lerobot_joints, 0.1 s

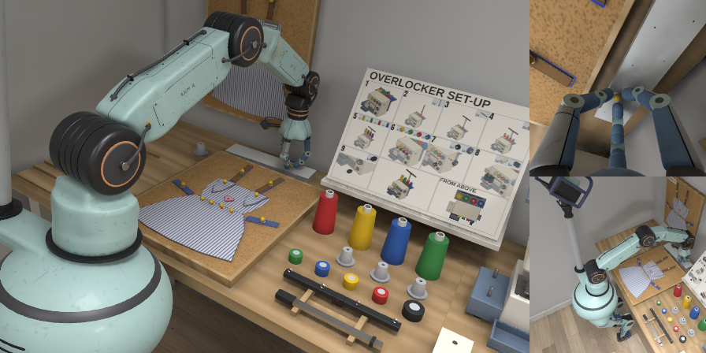R joints 6 53 62 1 57 -5, 623 -67 20, -1 1 -100, 100 -3 -1, 16, tips 0 -16 146, 14 8 146, -14 8 146. Torso joints 262. Base. Camera -525 -574 668, 78 40 -49, 50 -86 9
{"j1.pos": 6.0, "j2.pos": 53.0, "j3.pos": 61.7, "j4.pos": 1.4, "j5.pos": 57.2, "j6.pos": -5.2, "grip.pos": 11, "thumb_x.pos": 0.0, "thumb_y.pos": -15.8, "thumb_z.pos": 146.2, "index_x.pos": 14.2, "index_y.pos": 7.8, "index_z.pos": 146.3, "middle_x.pos": -14.0, "middle_y.pos": 8.1, "middle_z.pos": 146.4, "t1.pos": 261.9, "forward.pos": 0.0, "left.pos": 0.0, "turn_left.pos": 0.0}

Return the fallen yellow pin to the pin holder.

{"j1.pos": 6.0, "j2.pos": 53.0, "j3.pos": 61.7, "j4.pos": 1.4, "j5.pos": 57.2, "j6.pos": -5.2, "grip.pos": 6, "thumb_x.pos": 0.0, "thumb_y.pos": -11.8, "thumb_z.pos": 146.2, "index_x.pos": 10.2, "index_y.pos": 5.8, "index_z.pos": 146.2, "middle_x.pos": -10.0, "middle_y.pos": 6.1, "middle_z.pos": 146.4, "t1.pos": 261.9, "forward.pos": 0.1, "left.pos": 0.0, "turn_left.pos": 0.0}
